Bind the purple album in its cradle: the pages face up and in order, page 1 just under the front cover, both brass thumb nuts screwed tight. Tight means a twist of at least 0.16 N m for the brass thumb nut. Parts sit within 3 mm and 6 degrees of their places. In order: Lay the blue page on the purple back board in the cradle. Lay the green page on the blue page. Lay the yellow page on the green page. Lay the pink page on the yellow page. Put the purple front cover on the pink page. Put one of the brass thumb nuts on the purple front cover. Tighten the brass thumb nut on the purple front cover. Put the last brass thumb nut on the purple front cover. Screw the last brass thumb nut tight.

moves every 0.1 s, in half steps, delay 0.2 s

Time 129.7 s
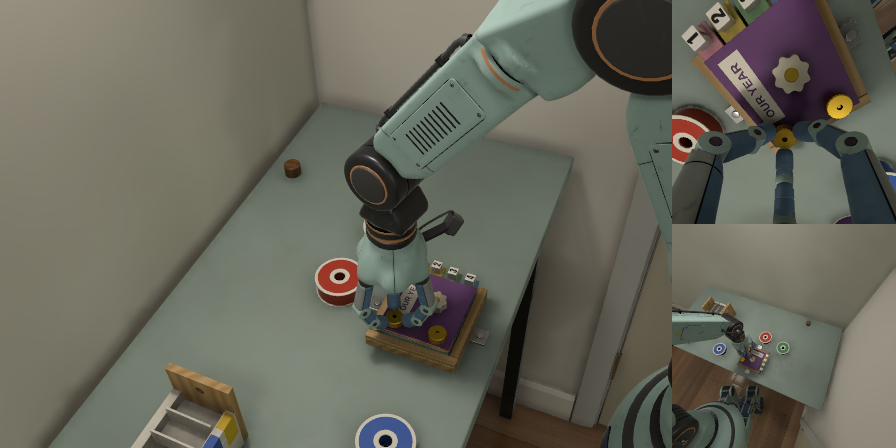C545 R504690398501600500477500403019t500483646i516508646m484510646e550563362

R500502500499608498500t500508497i488496495m511493495
R500502500499608498500t500503499i494500498m504496498
R500502500500608500500
R500502500500608500500
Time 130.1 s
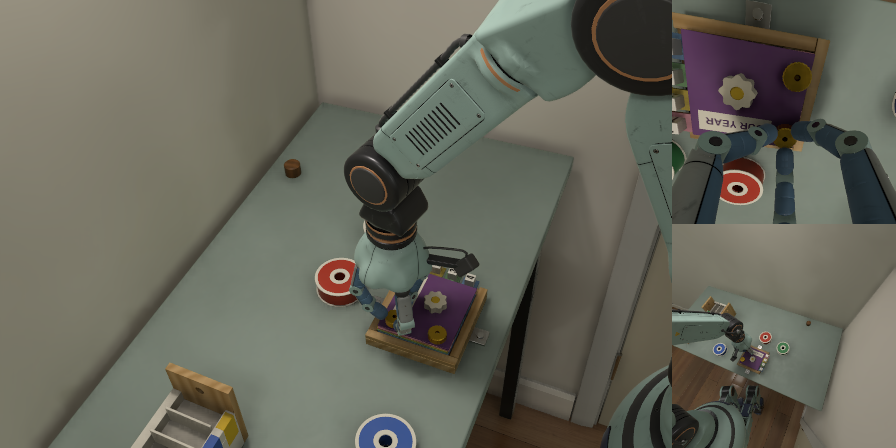C545 R504690398501600500414501449019t500484646i516508646m485510646e550563362

R500502500500608500500
R498502501500608500500
R498502501500606500500
R498502501500606500500
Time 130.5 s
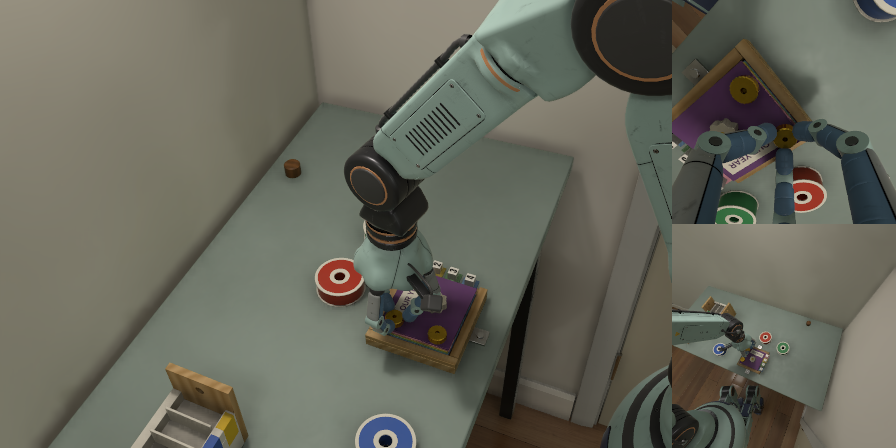C545 R504690398501600500404501528020t500483646i516509646m485509646e550563362

R498502501500608500500
R498502501500608500500
R501502502500608500500
R501502502500608500500
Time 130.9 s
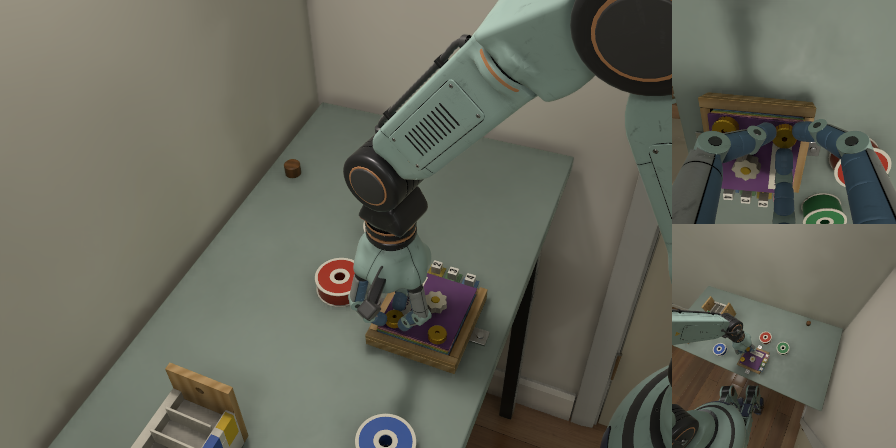C545 R504690398501600500454501589020t500483646i516509646m484509646e550563362

R499502503500606500500
R501502502500608500500
R501502502502608499500
R500502500502608499500
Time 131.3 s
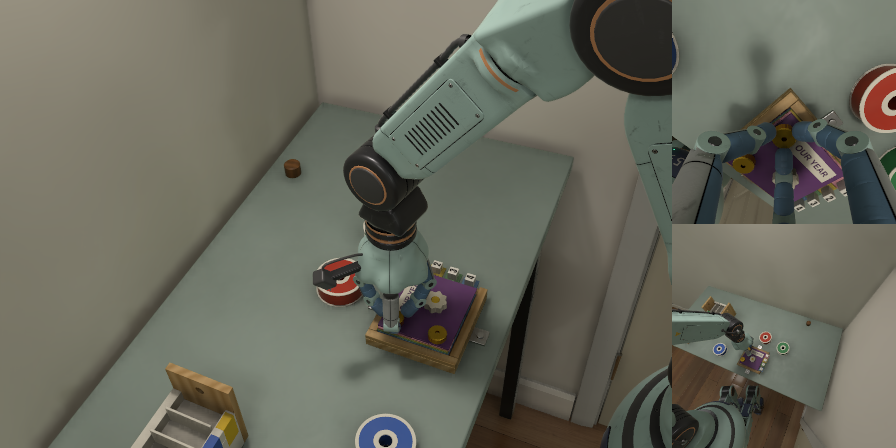C545 R504690398501600499533500594020t500482646i516509646m484509646e550563362

R500502500500606500500
R501502502500608500500
R501502502500608500500
R500502500500606500500
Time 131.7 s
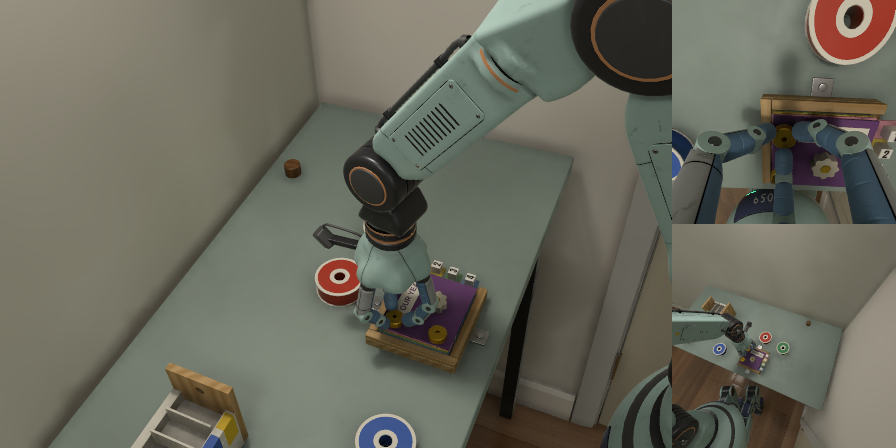C545 R504690398501600500591499540020t500482646i516508646m484509646e550563362

R500502500500608500500
R500502500500602500500
R500502500500564500500
hold
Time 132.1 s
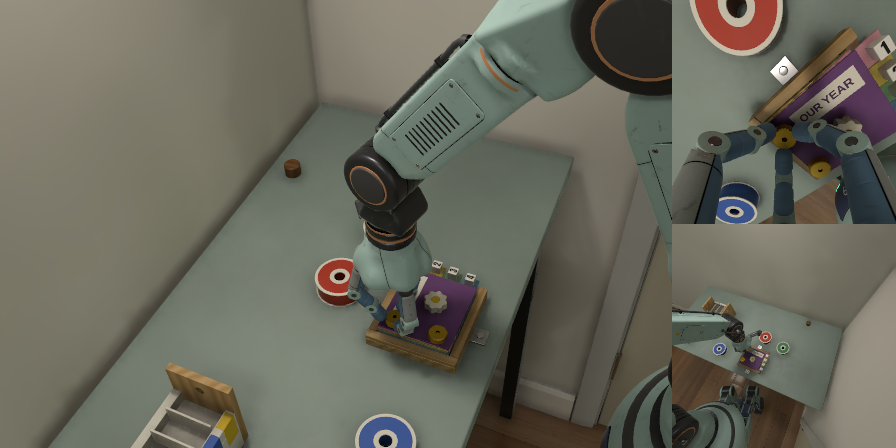C545 R504690398500600500593499464020t500483646i516509646m484509646e550563362

hold
hold
R502502499500494500500t500502499i497499499m503499499
R502502499500488500500t500499500i499500500m501500500
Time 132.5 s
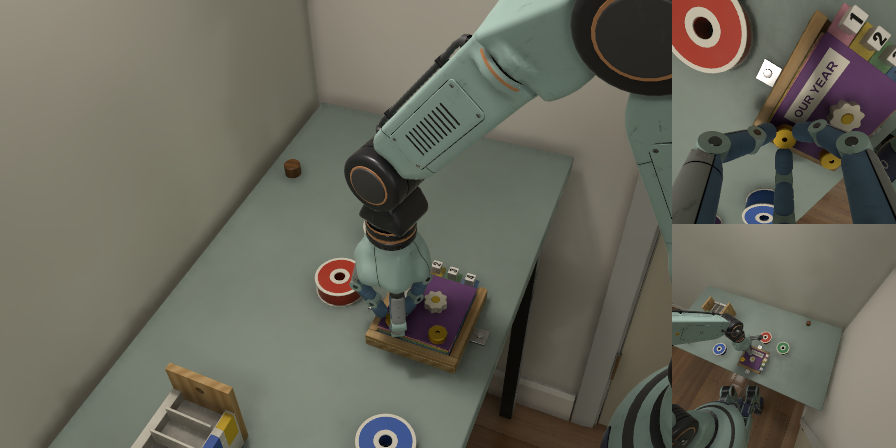C545 R504690398500600500589500455020t500483646i516509646m484509646e550563362

R502502499499480498500t500498500i502501500m498501500
R502502499499466498500t500496500i504502500m496502500
R500502500500436500500
R500500500501408502500i502501500m498501500
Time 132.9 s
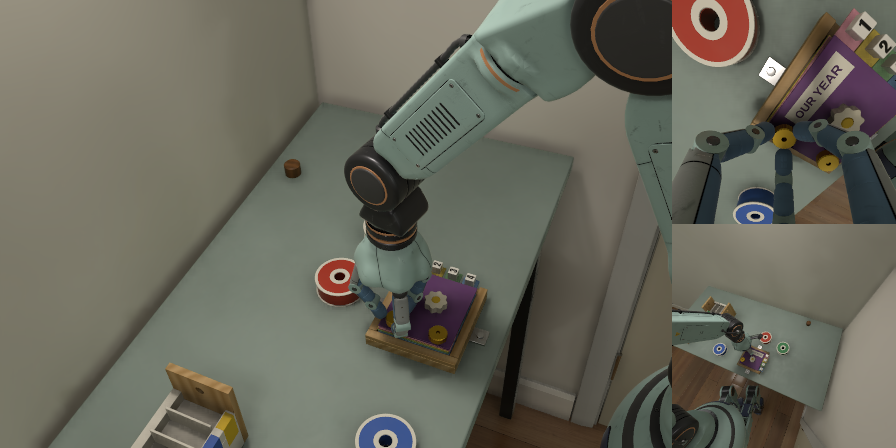C545 R504690398501600499595499469024t500480646i518510646m482510646e549563362

R500500500500394500500t500498500i501501500m499501500
R500500500500392500500t500498500
R500500500500392500500
R500500500500394500500
